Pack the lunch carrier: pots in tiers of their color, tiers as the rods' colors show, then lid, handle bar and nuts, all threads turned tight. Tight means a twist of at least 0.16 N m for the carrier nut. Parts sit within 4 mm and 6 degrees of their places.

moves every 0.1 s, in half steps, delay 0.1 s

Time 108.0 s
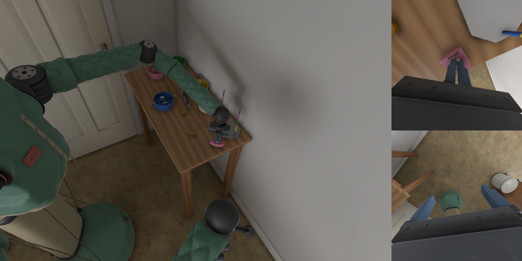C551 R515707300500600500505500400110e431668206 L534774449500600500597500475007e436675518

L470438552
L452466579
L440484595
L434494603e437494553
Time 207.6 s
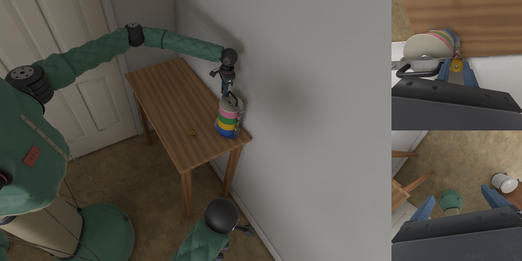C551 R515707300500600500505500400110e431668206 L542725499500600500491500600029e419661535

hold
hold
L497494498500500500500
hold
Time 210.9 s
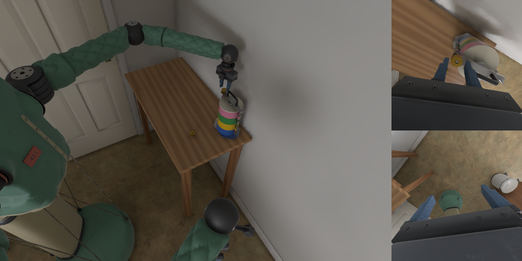C551 R515706300500600500505500400110e431668206 L542720499500600500575500434037e419659535

L496498500500396500500
L498494499500394500500
L499494497500396500500e522506483
L498496499500396500500
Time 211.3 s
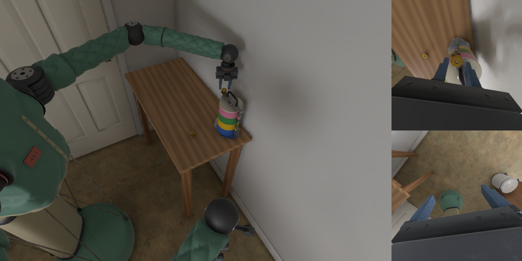C551 R515707300500600500505500400110e431668206 L542720499500600500600500508037e419660535

L497498498500396500500e518504485
L496502500500400500500
L498514499500424500500
L498530499500450500500
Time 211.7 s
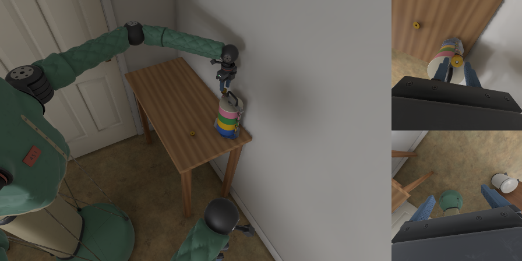C551 R515707300500600500505500400110e431668206 L542721499500600500568500574037e419659535

L498524499500476500500
hold
L497496498
L495494497501500498484
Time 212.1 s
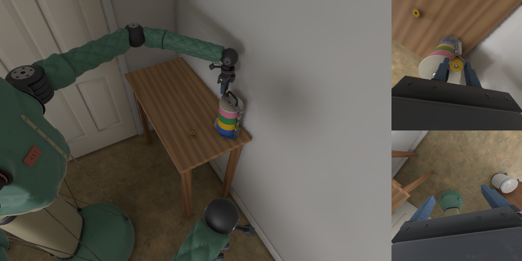C551 R515707300500600500505500400110e431668206 L543725499500600500555500584037e420662535

L497496498
hold
hold
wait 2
L498498499500544500504e518500485
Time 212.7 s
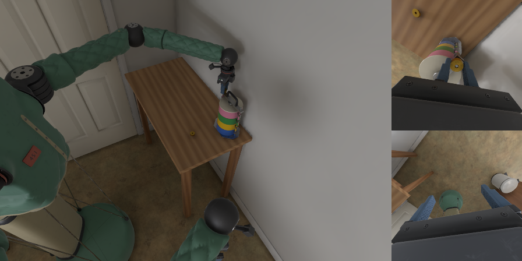C551 R515707300500600500505500400110e431668206 L542725499500600500555500584029e419662535

L497498498500588500500
L497498498500602500500
L497498498500602500500e523504484
L497498498500604500500
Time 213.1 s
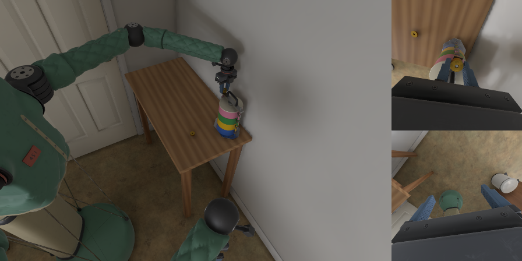C551 R515707300500600500505500400110e431668206 L542725499500600500589500546029e419662535

L497498498500604500500
L497498498500600500500e521504484
L497498498500604500500
L497498498500604500500
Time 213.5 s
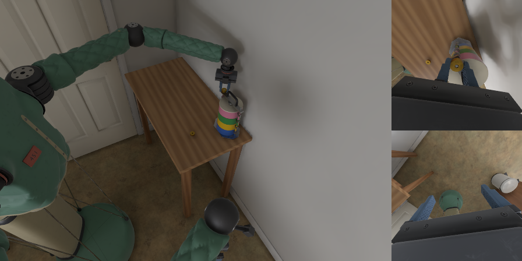C551 R515707300500600500505500400110e431668206 L542725499500600500595500470029e419661535

L497498498500600500500e518506485
L497498498500602500500
L497498498500604500500
L497498498501602498500e517502487
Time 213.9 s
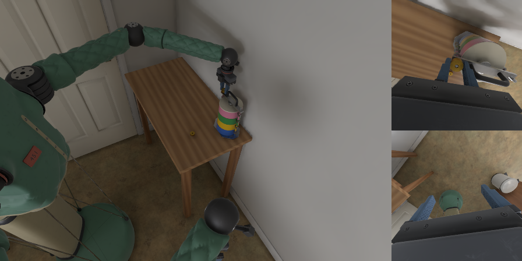C551 R515707300500600500505500400110e431668206 L542725499500600500546500411029e419661535

L497498498501602498500
L497498498502602501500
L497498498502602501500e522506483
L497498498500602500500
